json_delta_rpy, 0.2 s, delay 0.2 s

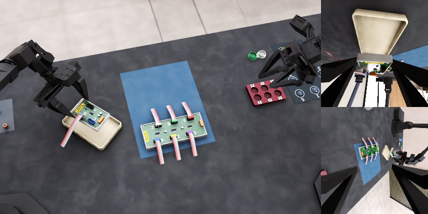R 318 -213 242, -6 75 -66, -2 66 75, 66. L 365 271 91, -42 -49 -76, 78 -62 -3, 59. Camera -100 137 959, 45 -9 -89, -12 -99 4

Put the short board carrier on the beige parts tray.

{"left": {"position": {"x": 1.3, "y": -0.2, "z": -1.7}, "rotation": {"roll": -0.1, "pitch": -0.6, "yaw": -0.4}, "grip": 0.84}}
